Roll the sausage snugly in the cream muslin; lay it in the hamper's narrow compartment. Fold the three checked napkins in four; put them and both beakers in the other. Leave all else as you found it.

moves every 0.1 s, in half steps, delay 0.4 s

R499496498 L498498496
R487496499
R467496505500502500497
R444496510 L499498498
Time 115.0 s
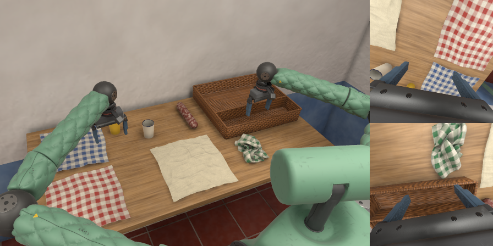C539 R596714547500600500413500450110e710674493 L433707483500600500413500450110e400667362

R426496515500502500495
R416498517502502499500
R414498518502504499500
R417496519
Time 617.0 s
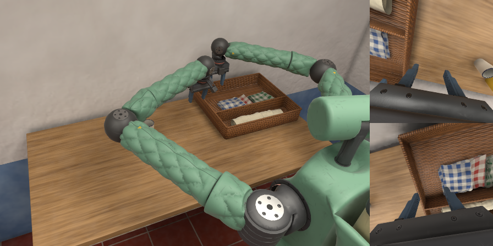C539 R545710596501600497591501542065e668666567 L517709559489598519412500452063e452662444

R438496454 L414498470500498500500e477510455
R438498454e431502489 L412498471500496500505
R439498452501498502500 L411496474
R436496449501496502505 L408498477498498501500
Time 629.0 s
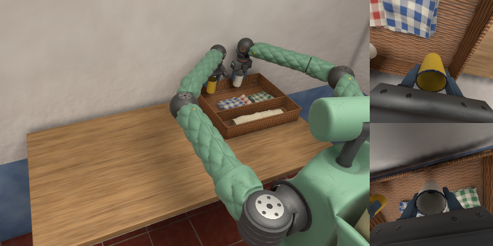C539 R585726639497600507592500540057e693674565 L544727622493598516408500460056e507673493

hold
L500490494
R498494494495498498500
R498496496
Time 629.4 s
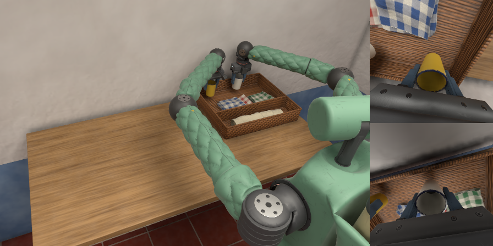C539 R585729640496600509592500539057e694675565 L544729622493599516408500460056e506674492

R500496496497500499500
R503494492497504499500
R506494489497506499500
R505494487498508501500
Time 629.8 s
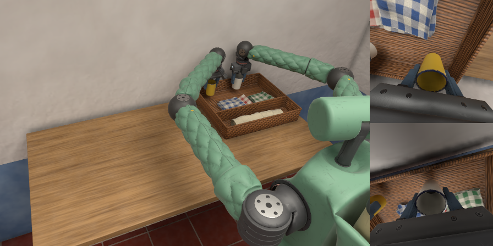C539 R585728639497600507592500539057e693675565 L544729622493598516408500460056e506673492

R504494488498512501500
R503496492498516501500
R501496493498522501500
R500496494497526499500
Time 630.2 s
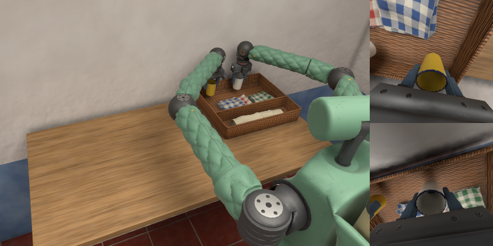C539 R586728638497600506593501536057e695675565 L544729622493598516408500460056e506673492

R498496494496528500500
R498496494496528500500
R500494494497528499500
R497494493498528501500
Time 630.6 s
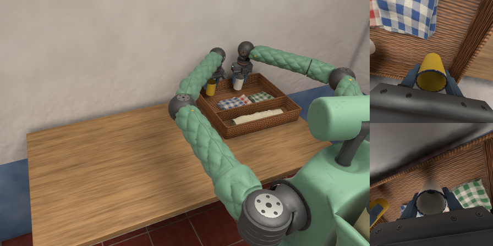C539 R586728637498600504598501521057e695675565 L544729622493598516409500460056e506673492

R496496495498530501500
R496496495497530499500
R497496497497532499500
R496498500497532499500
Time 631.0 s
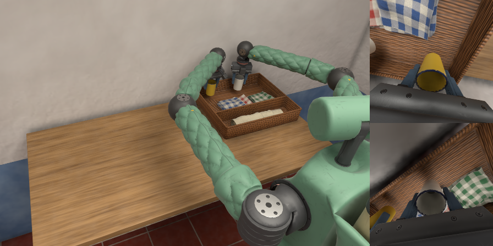C539 R586728636498600502600502500057e694675565 L544729622493598516408500460056e506673492

R494500500498530501500
R492502501498528501500
R494500502497526499500
R496498502499520498500
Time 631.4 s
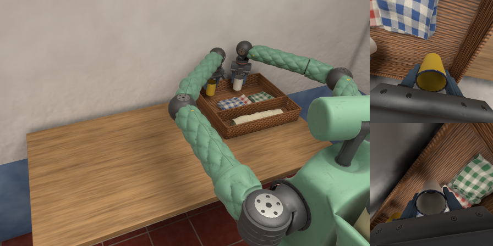C539 R585729636499600500597501476057e692675566 L544729622493598516409500460056e506673492

R496498500500512500500
hold
hold
hold
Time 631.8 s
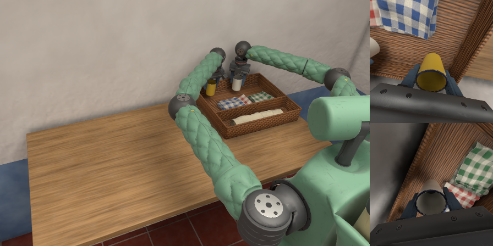C539 R584730637499600499591500458057e690676566 L544729622493598516408500460056e506673492

hold
hold
R498494494
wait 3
R498500496 L500502496
R498506496 L500510496
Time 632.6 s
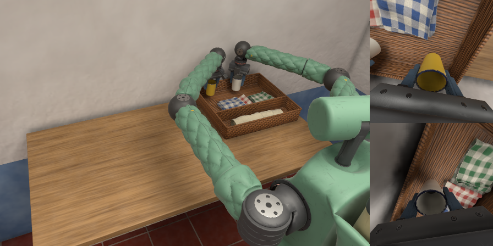C539 R583730637499600499590500456057e690676566 L544729622493598516409500460056e506673492

R498514496 L498516496
R499518498e477512503 L499520498
R501518497 L499522498
R501516497 L500520496
R500516496 L500516496
